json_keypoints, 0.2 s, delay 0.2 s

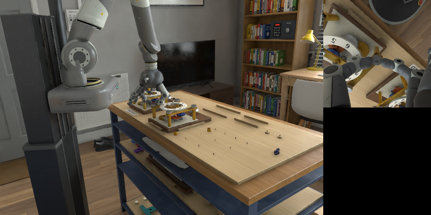R 305 256 109, 0 0 -100, -92 39 0, 18, tips 0 -22 158, 30 116 164, 0 19 160, -30 115 164. Base. Camera 357 -942 461, -1 95 -30, 100 -1 -5
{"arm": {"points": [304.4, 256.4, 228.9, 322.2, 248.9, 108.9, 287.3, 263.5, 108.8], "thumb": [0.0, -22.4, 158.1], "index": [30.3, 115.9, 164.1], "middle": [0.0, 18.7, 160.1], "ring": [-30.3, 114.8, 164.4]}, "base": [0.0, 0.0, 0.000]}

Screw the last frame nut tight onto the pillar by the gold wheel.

{"arm": {"points": [306.3, 258.8, 228.2, 309.5, 247.4, 108.2, 303.0, 269.4, 108.2], "thumb": [0.0, -15.4, 155.2], "index": [30.3, 111.3, 167.4], "middle": [0.0, 7.1, 154.6], "ring": [-30.3, 112.2, 166.2]}, "base": [-0.1, 0.0, 0.000]}
